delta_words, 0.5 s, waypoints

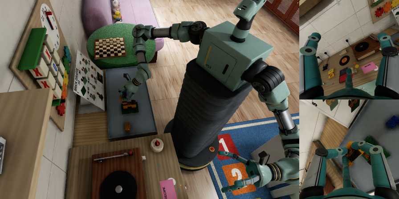R -154 968 749, -61 79 -12, 76 62 20, 23, tips 0 -13 140, 22 2 144, -24 1 144. L 313 689 168, -100 7 -5, -5 -3 100, 142, tips 0 82 147, 71 -41 147, -71 -41 147. Base. Camera 1138, 3 80 60, 100 -3 0

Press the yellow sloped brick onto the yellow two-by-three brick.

R up 52 near 1 open 28t500479507i508514503m493515503 L right 1 B500500500
